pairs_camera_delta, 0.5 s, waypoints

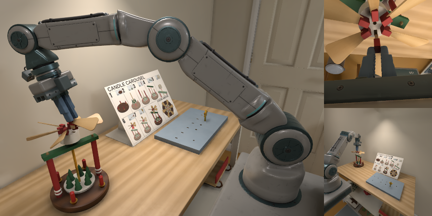R -263 24 592, 32 88 34, 31 -44 84, 9. Base. Camera 544, -1 -92 -40

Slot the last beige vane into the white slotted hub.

position x=+0 y=+10 z=+7 rotation rx=-3.6 ry=+1.4 rz=+1.3 grip=-9 | base forward=+0 left=+0 turn_left=+0.0
